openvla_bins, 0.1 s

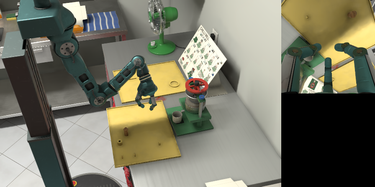R 39 60 1734, 5 76 64, -55 -52 66, 37, tips 0 -27 153, 23 13 152, -23 13 152. Base. Camera 1356, -4 -76 -64

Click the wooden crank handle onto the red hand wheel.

114 139 132 129 133 132 65 128 128 128 128 128 128 128 128 128 128 128 128
